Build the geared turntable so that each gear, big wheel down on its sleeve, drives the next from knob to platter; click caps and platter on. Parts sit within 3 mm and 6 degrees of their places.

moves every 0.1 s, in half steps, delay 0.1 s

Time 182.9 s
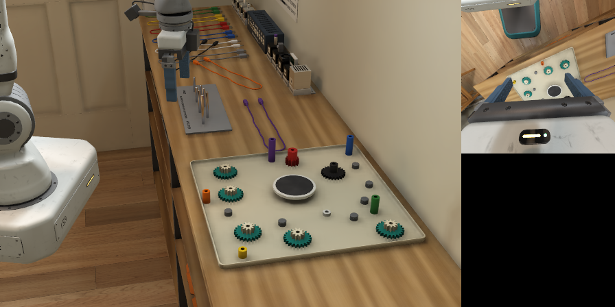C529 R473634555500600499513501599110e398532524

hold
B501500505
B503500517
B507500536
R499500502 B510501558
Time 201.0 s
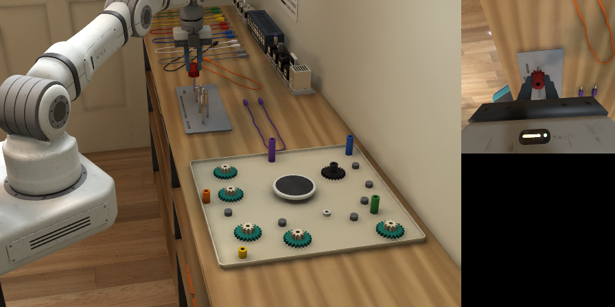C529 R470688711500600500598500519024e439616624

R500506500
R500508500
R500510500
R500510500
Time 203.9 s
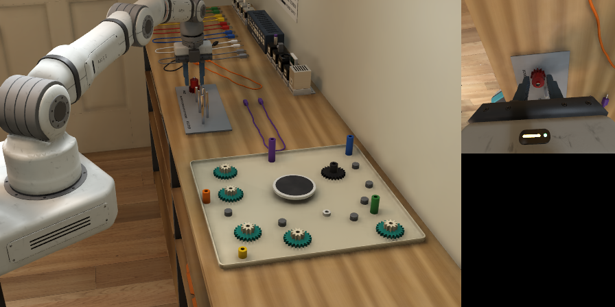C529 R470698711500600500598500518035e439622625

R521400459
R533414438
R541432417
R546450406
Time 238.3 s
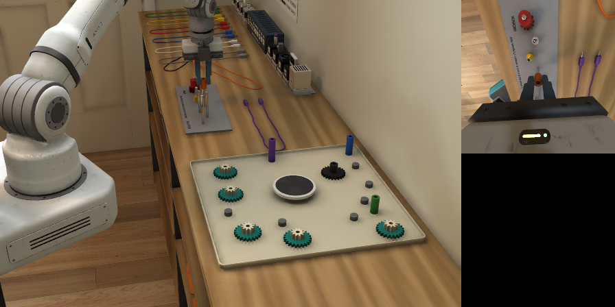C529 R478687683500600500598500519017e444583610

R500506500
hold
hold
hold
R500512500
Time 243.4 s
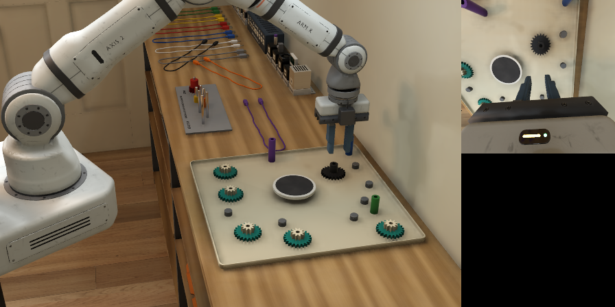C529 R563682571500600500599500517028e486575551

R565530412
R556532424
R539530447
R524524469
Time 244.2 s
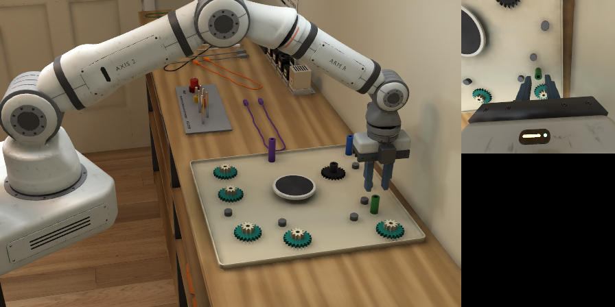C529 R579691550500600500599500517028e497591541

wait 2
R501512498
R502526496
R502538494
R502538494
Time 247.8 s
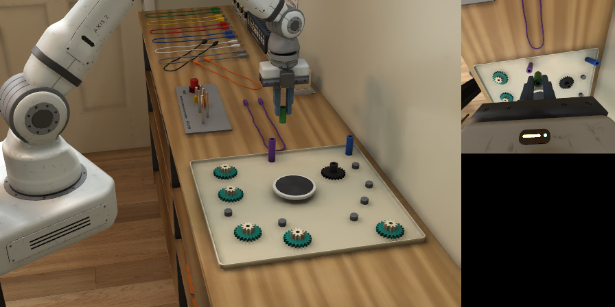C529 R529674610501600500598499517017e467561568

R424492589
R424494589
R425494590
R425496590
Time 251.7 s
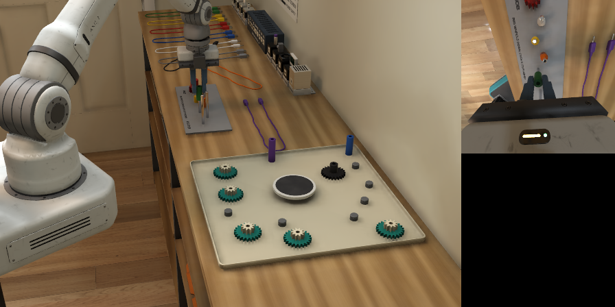C529 R476691673500600500598500518017e443577606

R500544500
R500530500
R500518500
R500508500
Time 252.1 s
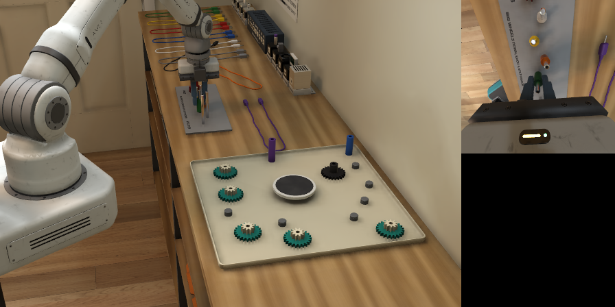C529 R476699673500600500598500518017e444582608

hold
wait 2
R500500500500500500514
R500500500500500500511
hold
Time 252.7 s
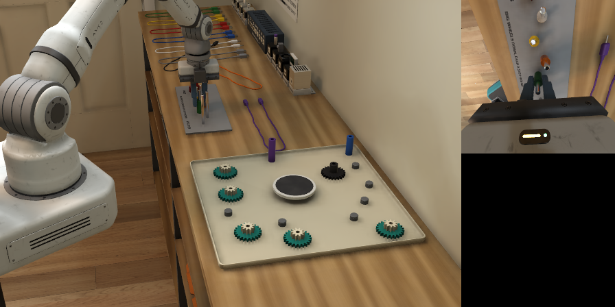C529 R476700673500600500598500518017e444582609

hold
hold
hold
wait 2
R500482500
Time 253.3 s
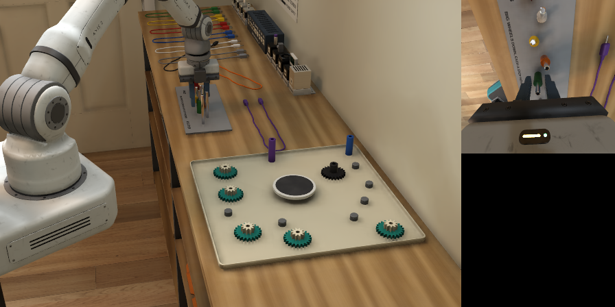C529 R476700673500600500598500518028e444582609

R500462500
R498442499
R502432496
R514430486500496500500
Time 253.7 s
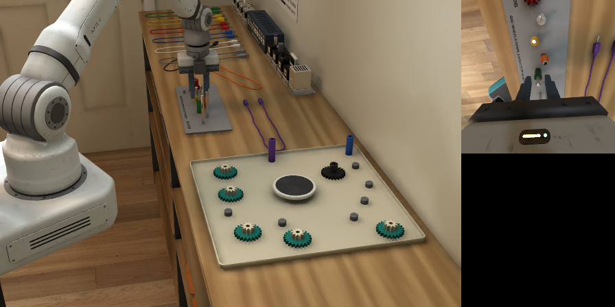C529 R476692673500600500598500518028e443579607

R533434473500492500500
R554448460498482499500
R570464451496472498500
R573478450494464498500
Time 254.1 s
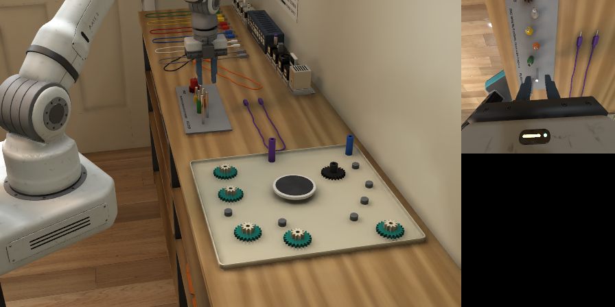C529 R482680669500600500597500524028e444571600

R572484452494462498500
R569488453494460498500
R571492454494462498500
R571496454495462496500
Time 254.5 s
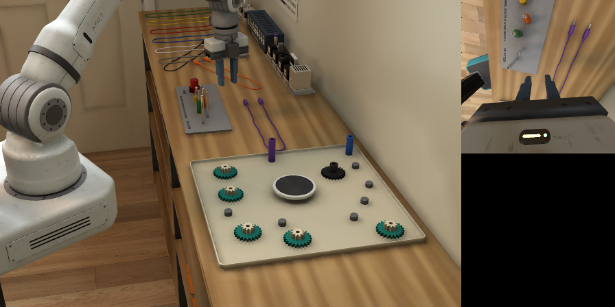C529 R498676658502600496585500552028e451570595

R571498454495462496500
R572498452495462496500
R574500453496462494500
R575502456498460495500
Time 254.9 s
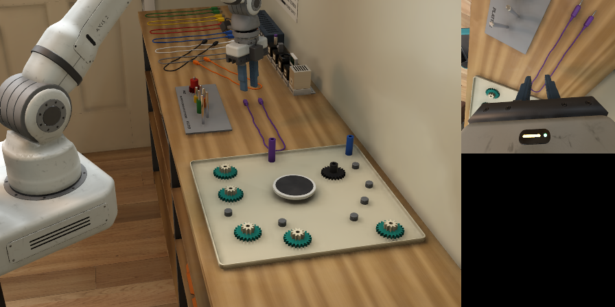C529 R513676648506600494569500573028e457570591

R573502455498460495500
R575504456497462497500
R575504456498462495500
R575506456498462495500
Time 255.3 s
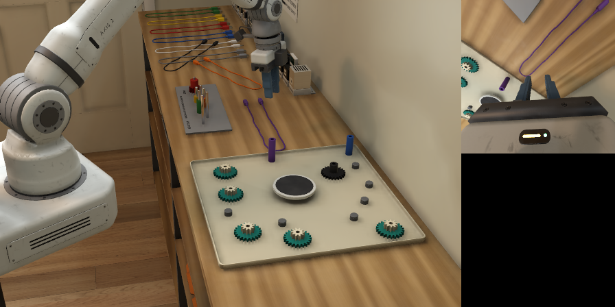C529 R528677639510599495546500589028e463572587

R575508456498462495500
R577508456499462497500
R577510456499462497500
R576512458501462498500
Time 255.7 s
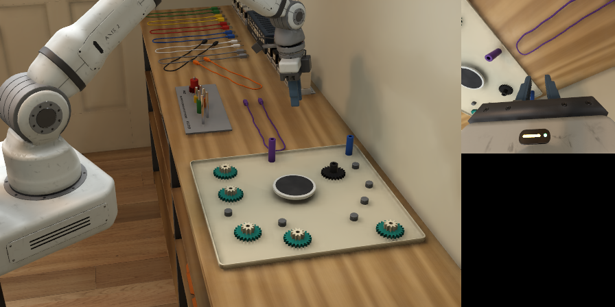C529 R544678630513599497520500598028e471575582

R576514458501462498500
R579518455500462500500
R582520454498464499500
R582526454499474497500
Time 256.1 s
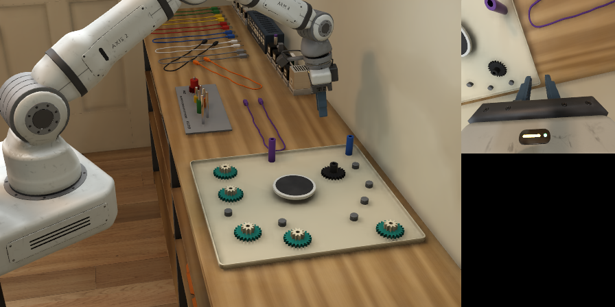C529 R560682621513599501493500600028e479582577

R577530456501486498500
R558530470
R535526484
R512514496
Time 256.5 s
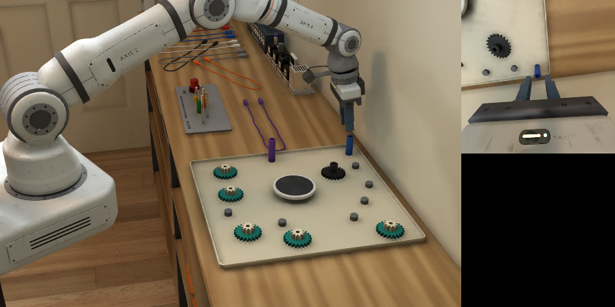C529 R573688614513599503484500599028e488593573

R503504497
hold
hold
R502496501
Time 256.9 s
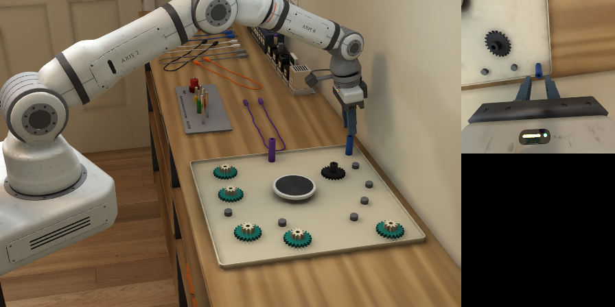C529 R574689614514599503484500599028e490596573

R504492502
R504496502
R504504502
hold
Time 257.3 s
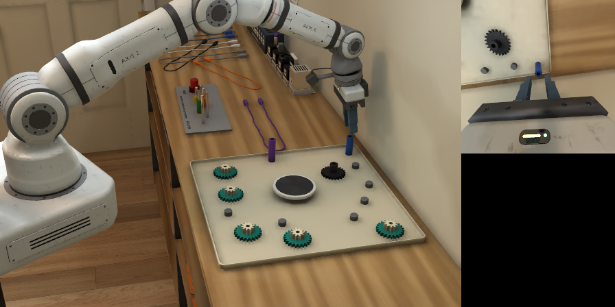C529 R575688614514599503484500599028e490596573

R503502499
hold
hold
R499514502
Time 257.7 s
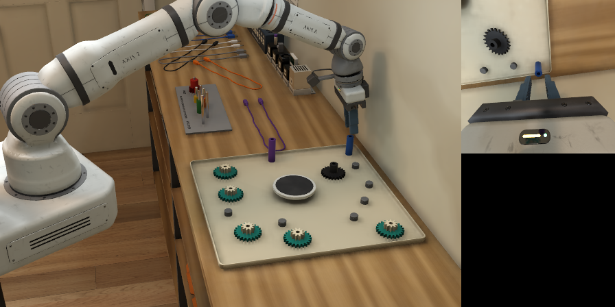C529 R576689614514599503484500599028e490597573

R499528502500498500500
R499540502
R500540500
R500534500
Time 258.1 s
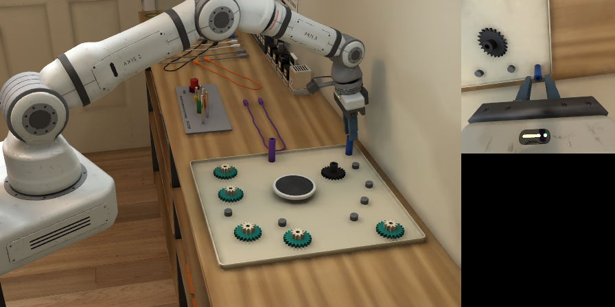C529 R576695614514599503483500599028e491600574

R500522500
hold
hold
hold
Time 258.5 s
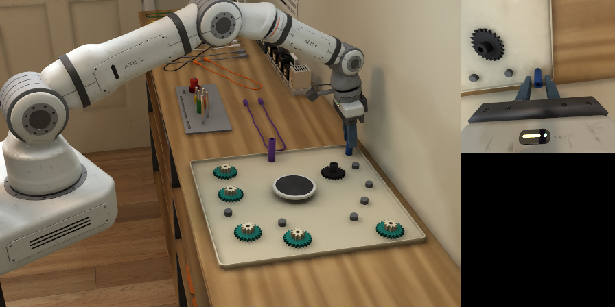C529 R575699614514599503483500599028e492603574

R500500500500500500481
hold
hold
hold
hold
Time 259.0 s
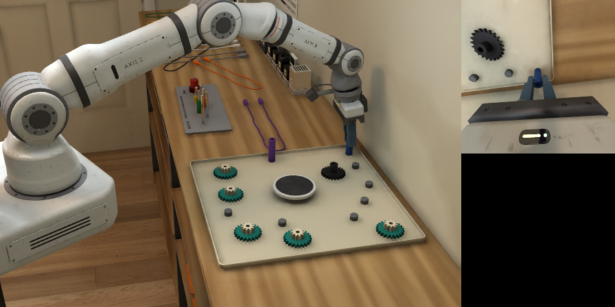C529 R576699614514599503483500599017e492603574

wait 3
R494484500
R486468503500502500500
R459448515500508500500
R432442528499514502500
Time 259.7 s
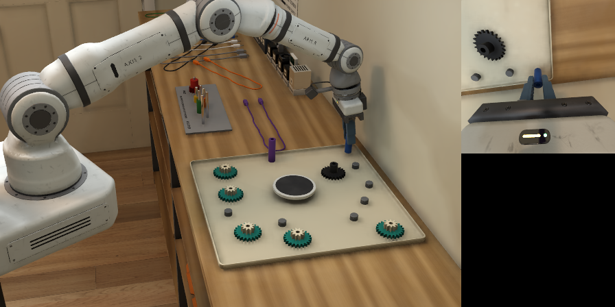C529 R574696614514599503484500599016e491600574

R417444537499524502500
R420456536499534502500
R423466535500540500500
R424470537500540500500
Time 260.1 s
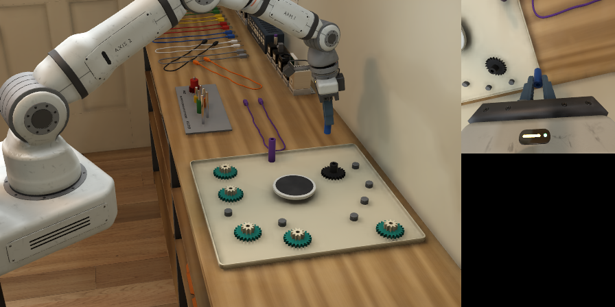C529 R560685621514599500500500600016e482585577

R424470537499540502500
R424472537499540502500
R424476536499540502500
R424478537500540500500
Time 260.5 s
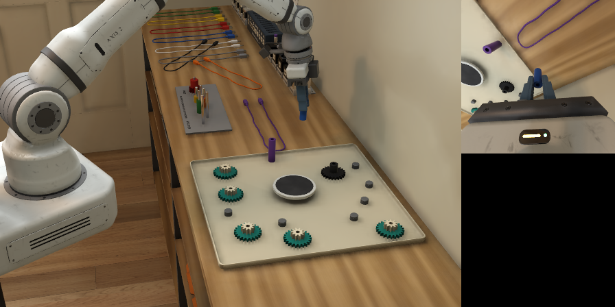C529 R544679628513599496528500596016e472576581

R425478538502540501500
R427480539502540501500
R427482539499540502500
R427482541499540502500
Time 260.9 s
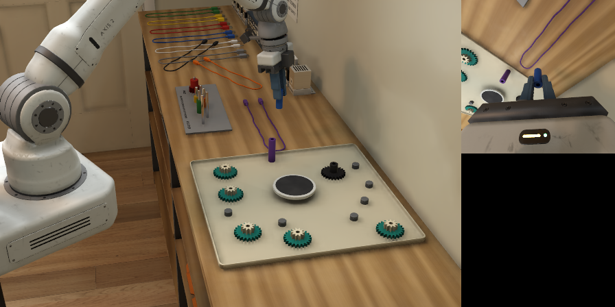C529 R529675636512599493554500584016e464570585

R427484541499540502500
R427486539500540500500
R429488540500540500500
R428488542502540501500
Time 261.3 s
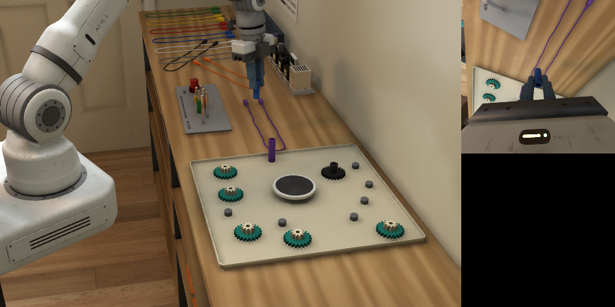C529 R514672644509599489575500566016e457568589

R430490542502540501500
R431492540499540502500
R430494542499540502500
R428500543500538500500
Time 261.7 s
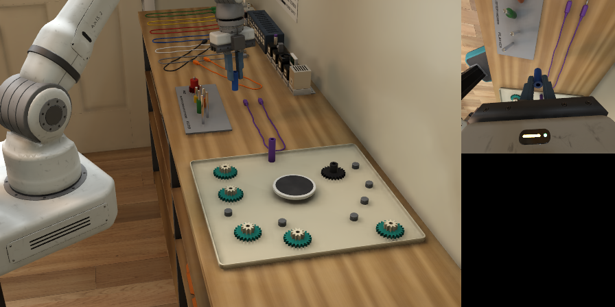C529 R500670652506599487591500542016e450567593

R423508548500532500500
R425518551502522501500
R449526539
R476528520500504500500
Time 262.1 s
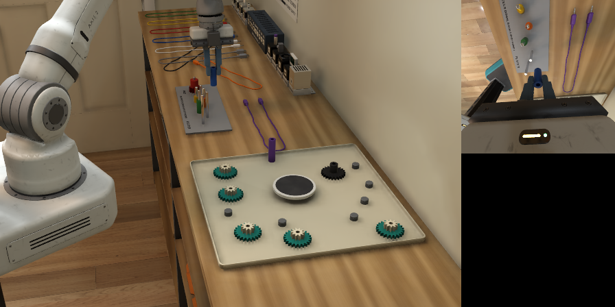C529 R485671662503599486598500520016e444569599

R493518506
R499508502
hold
hold
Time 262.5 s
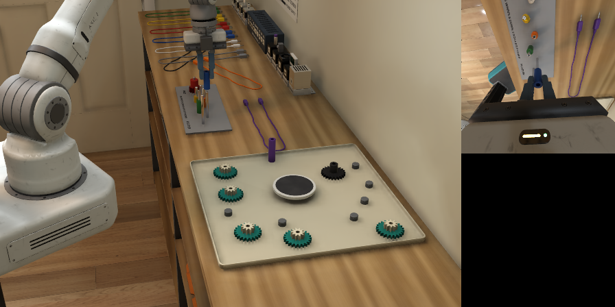C529 R482675665503599486598500519016e443572602

hold
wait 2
R499500497
R497504497
R498506499
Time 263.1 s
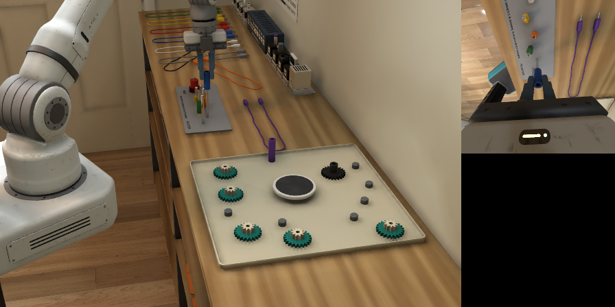C529 R482676665503599486598500519016e443572601

R500508500
R500510500
R500510500
R500508500
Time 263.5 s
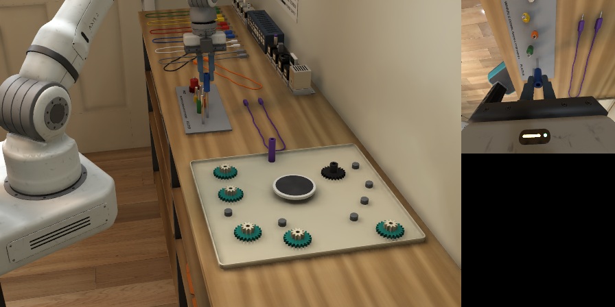C529 R482677665503599486598500519016e443572602

R500508500
R500504500
hold
hold
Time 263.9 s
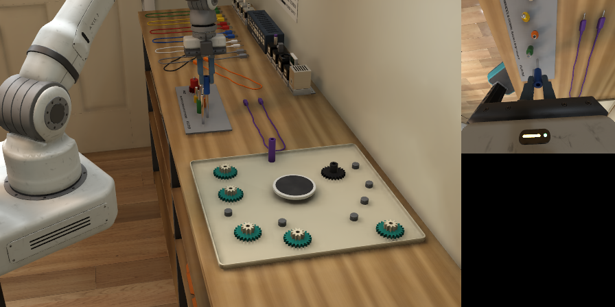C529 R482679665503599486598500519016e444573602

R500516500
R500536500
R499560502
R499568502
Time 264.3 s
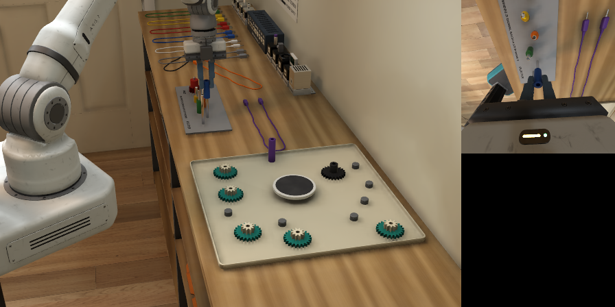C529 R482683664503599486598500519016e444574603

R500564500
R500552500502500501500
R500536500
R500522500
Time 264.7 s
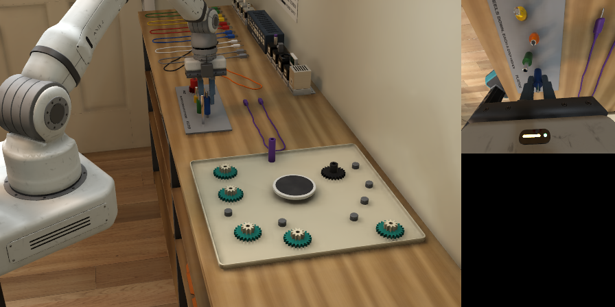C529 R482695665503599486598500519016e446581607

R500508500
hold
R500500500
hold
R500500500500500500514
R500500500500500500512
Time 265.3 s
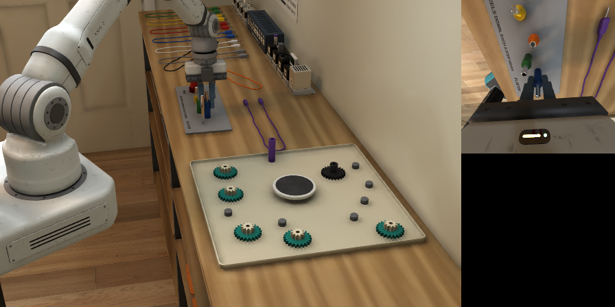C529 R482698665502599486598500519016e447582608

hold
hold
hold
hold
R500482500
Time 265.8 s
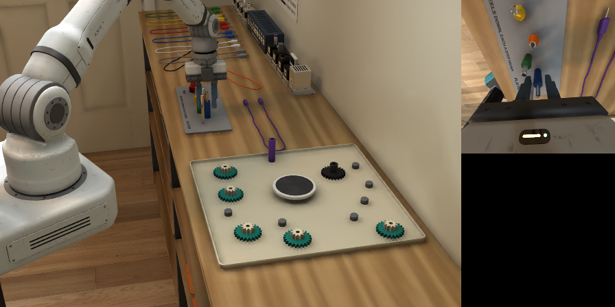C529 R482698665502599486598500519028e447582608

R500462500
R500436500
R502420494
R518422473
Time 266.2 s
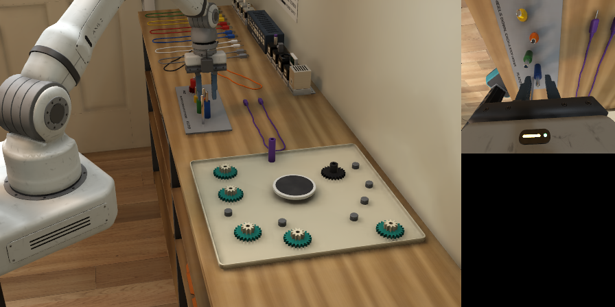C529 R482689665502599486598500519028e446579606

R537436448502500501500
R552456428506500502500
R560470419508500501500
R563484411510502502500
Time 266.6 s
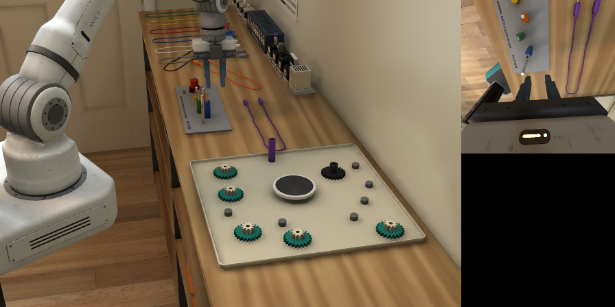C529 R490677654502599489598500519028e447568597

R566490410510502502500
R566498410508502501500
R566502410508502501500
R566508410506500500500
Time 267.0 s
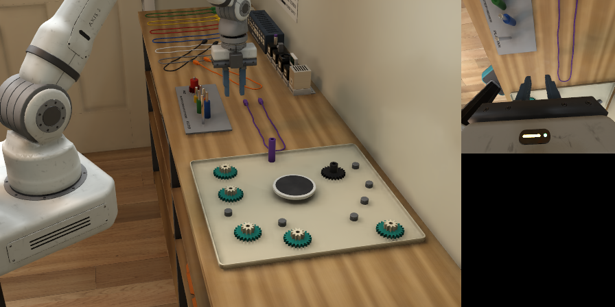C529 R503676636500600496598500517028e453561584

R566510410506500500500
R566516410
R563522411503502499500
R558530418
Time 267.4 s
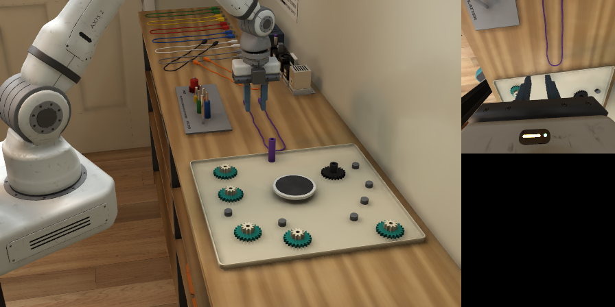C529 R516678618500600500599500517028e460559574

R549534429
R533534453
R517528475498500499500
R506516492
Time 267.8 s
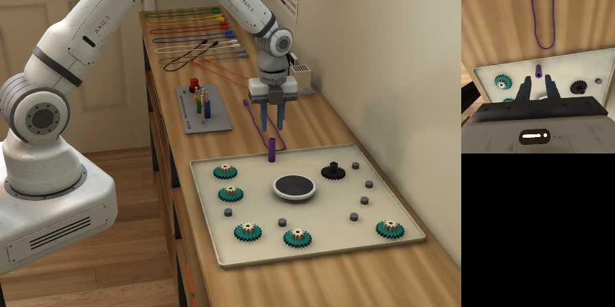C529 R525685605500600501599500517028e467562569

hold
hold
hold
hold
R499512502
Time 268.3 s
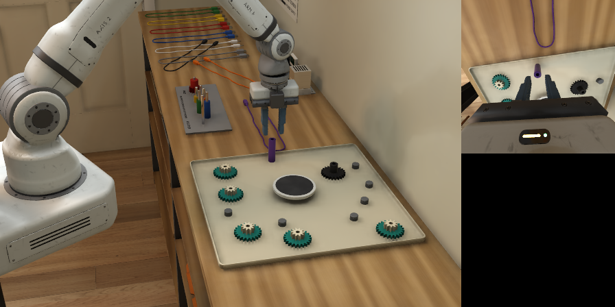C529 R525686605500600500599500517028e468563569

R499528502
R498540504
R499542502
R499532502
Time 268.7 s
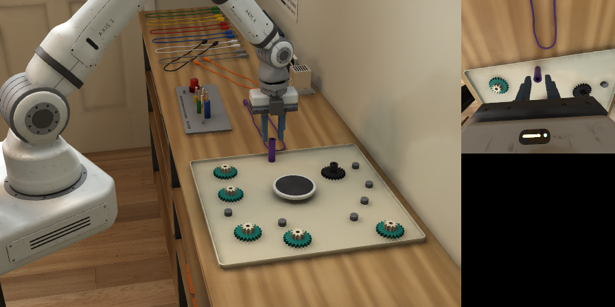C529 R525692605500600500599500517028e470566571

R498522499
R500510500
hold
hold
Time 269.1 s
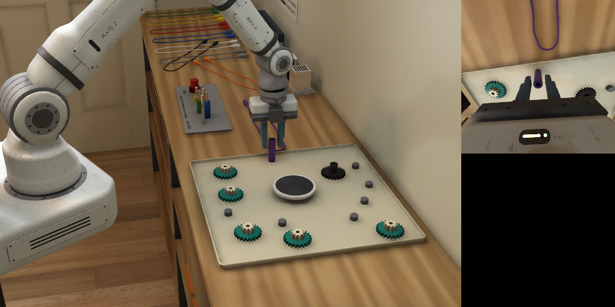C529 R525696605500600500599500517028e472569572

R498500499500502500481
hold
R500498500500500500500
hold
hold
